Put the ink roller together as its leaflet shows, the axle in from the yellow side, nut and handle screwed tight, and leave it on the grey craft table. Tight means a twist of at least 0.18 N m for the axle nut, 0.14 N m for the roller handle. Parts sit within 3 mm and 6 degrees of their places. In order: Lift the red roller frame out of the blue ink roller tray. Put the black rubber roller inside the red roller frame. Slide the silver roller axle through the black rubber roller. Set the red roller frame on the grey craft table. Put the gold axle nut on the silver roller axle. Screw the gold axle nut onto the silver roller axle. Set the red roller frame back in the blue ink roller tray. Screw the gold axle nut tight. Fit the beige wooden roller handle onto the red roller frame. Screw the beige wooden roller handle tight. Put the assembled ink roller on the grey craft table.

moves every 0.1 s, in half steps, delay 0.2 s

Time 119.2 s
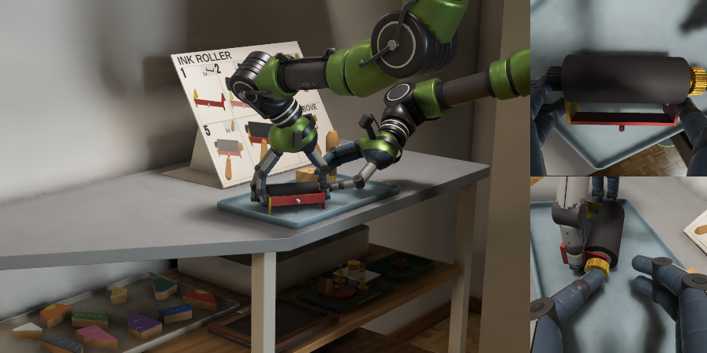C514 R532613665415548479461470587028t500476645i512521646m488522647e639544650 L513616649500600509598499518109t500565647i512432647m488446647e556539582

R496506513
R497514507t500501500
R498518502t500502500
R499516494
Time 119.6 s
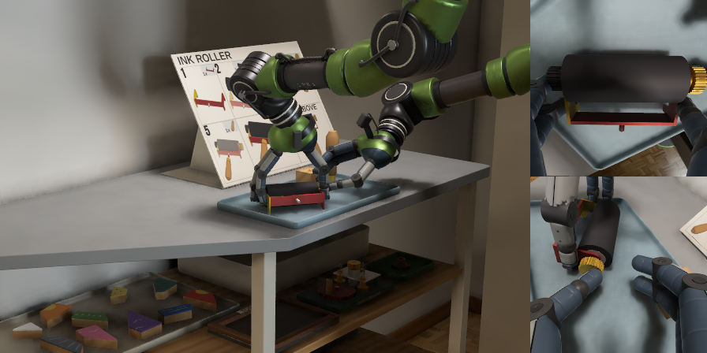C514 R531614667415547478461470587029t500476645i512521646m488522647e637543652 L513616649499600509598499519109t500565647i512432647m488446647e556539582

R500514488
R503508483
R504502479
R504496479
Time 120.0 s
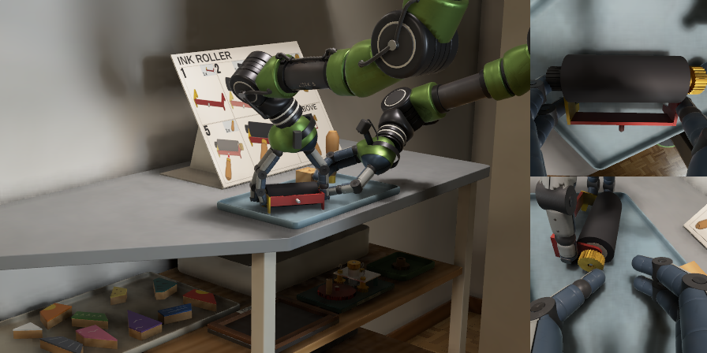C514 R531616666415547479461470587025t500479645i512521646m488522647e636543652 L513616649499600509598499518109t500565647i512432647m488446647e557539582

R501488482t500497501
R500482488t500496502 Lt500478503i500523504m500524500
R501480494t500495502
R500480500t500495502
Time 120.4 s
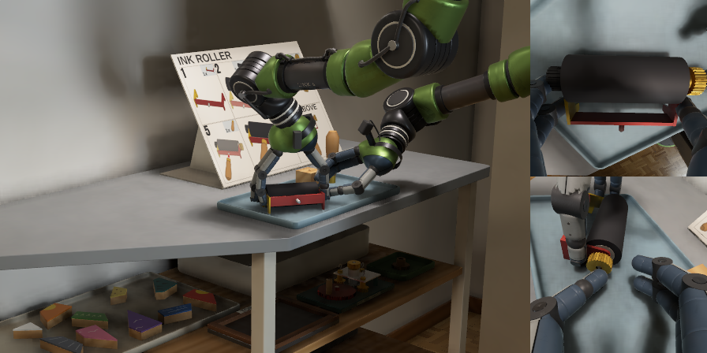C514 R532615663415548479462470587025t500480645i512521646m488522647e638544650 L513616648499600509598499518109t500565647i512432647m488446647e557539582

R497482507t500494501
R494488511
R492494514t500495501
R495500515
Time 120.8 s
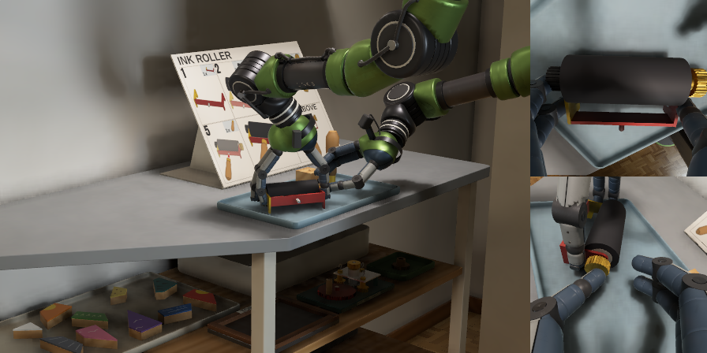C514 R531613665415548479461470587029t500476646i512521646m488522647e639544650 L513616648500600509598498517109t500565646i512432647m488446647e556539582

R494506513t500499500
R497512509t500501499
R498516502t500503499
R499516496t500505499
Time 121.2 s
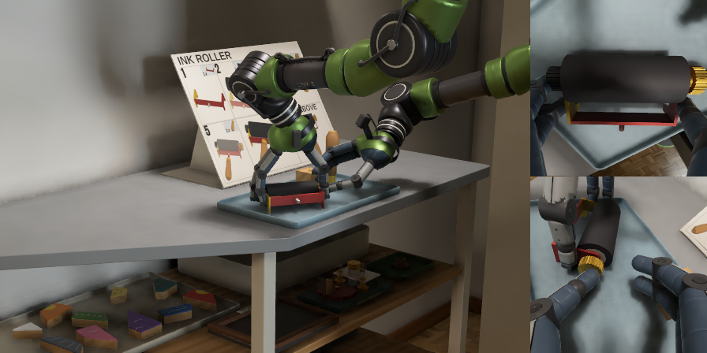C514 R531614667415548478461470587034t500471647i512521646m488522647e636543652 L513616649500600509598499518109t500565646i512432647m488446647e556538582

R500514488t500505499
R503510483t500505499
R503506481502500500500t500503500
R503498481
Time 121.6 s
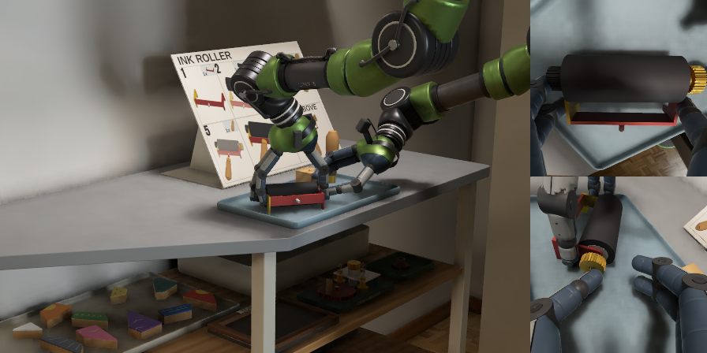C514 R531616666415547478461470587027t500478645i512521646m488522647e636543652 L513616649499600509598500519109t500565647i512432647m488446647e557539582

R503492483
R502484487t500496502
R501482492t500495502
R498480500t500495502
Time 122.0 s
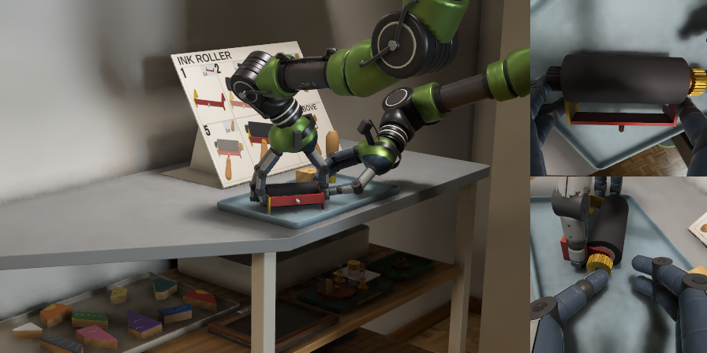C514 R531615663415548478461470587024t500481644i512521646m488522647e638544650 L513616649499600509598499518109t500565646i512432647m488446647e557539582

R495482505t500494502
hold
R496490501t500495501
L504500501
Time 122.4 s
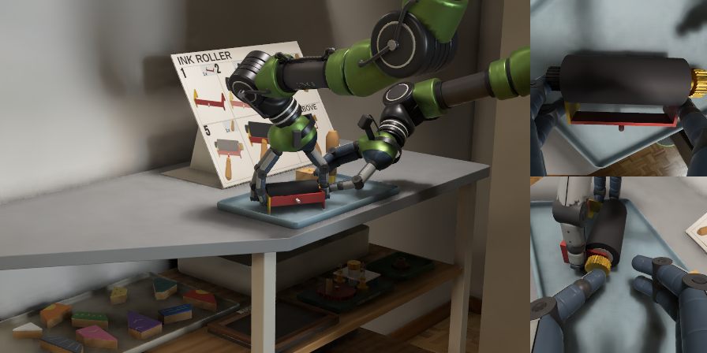C514 R531613664415548478461470587028t500477646i512521646m488522647e638544650 L513616648500600509598498518109t500565646i512432647m488446647e556539582

hold
hold
hold
R504494497t500498500
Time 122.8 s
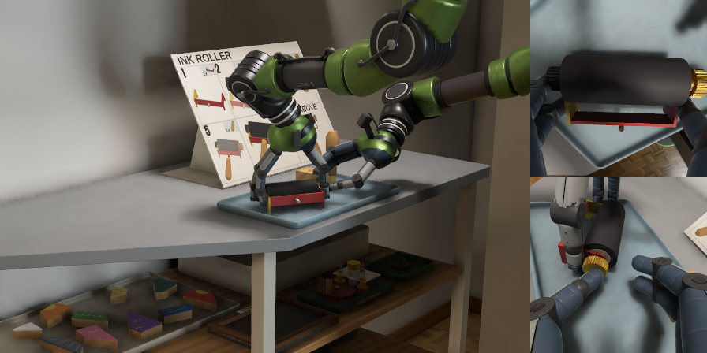C514 R531613664415548479461469587029t500476646i512521646m488522647e638544650 L513616648500600509598498518109t500565647i512432647m488445647e556538582

R508490499500502502500
R508480497
R505470495502502500500
R499464492504502499500t500499500
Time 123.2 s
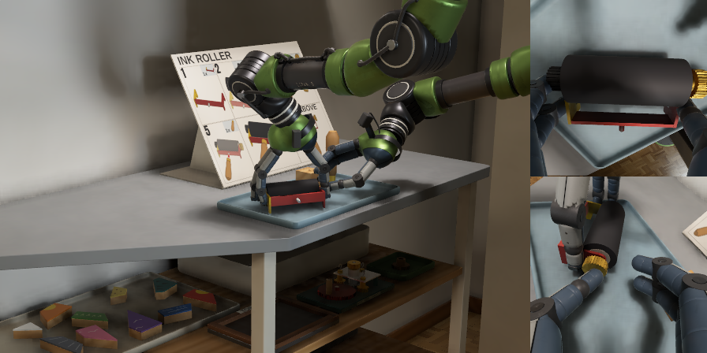C514 R532611664415548480461469587030t500475646i512521646m488522647e640544649 L513616649500600509598498517109t500565646i512432647m488446647e556538582

R494468491t500501500
R486480488t500502499
R479490487
R480500489
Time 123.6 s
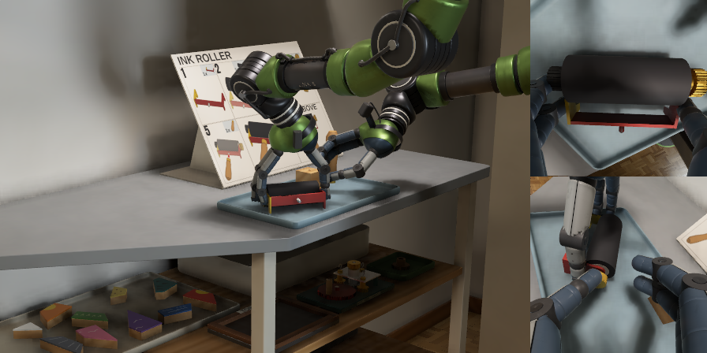C514 R531606663415549481462467587030t500475646i512521646m488522647e642545647 L513616649499600509598499518109t500566646i512432647m488446647e557539582

R490506490t500501500
hold
hold
R502498498
